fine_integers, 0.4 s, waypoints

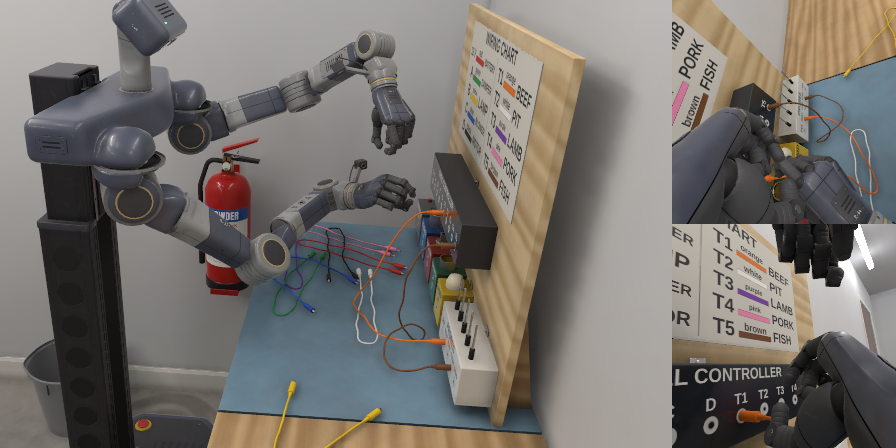R 638 29 267, 93 -30 -23, 0 -62 78, 10, tips 18 29 106, 18 65 108, 6 44 76, -10 40 65, -22 39 60. L 557 39 371, -1 3 -100, -45 89 3, 10, tips 18 -29 107, 18 -64 108, 6 -43 74, -10 -40 66, -22 -39 59. Base. Camera 469 -1267 786, 0 91 -41, 100 3 7
63754,2918,26704,19245,6256,12949,996,1766,2923,10619,1767,6457,10775,634,4381,7633,-1027,4036,6544,-2158,3898,5991,55719,3938,37094,7320,-30494,-438,966,1762,-2907,10656,1791,-6448,10755,582,-4299,7358,-992,-4015,6568,-2154,-3883,5944,0,0,0

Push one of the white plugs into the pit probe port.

55924,-296,26180,19151,8987,12841,1087,1765,2832,10617,1789,6528,10741,634,4381,7433,-1031,4009,6549,-2168,3945,5948,55524,8893,30157,9903,-29718,-400,989,1741,-2854,10653,1789,-6432,10747,575,-4343,7348,-997,-4007,6572,-2080,-3895,5891,-5,3,1
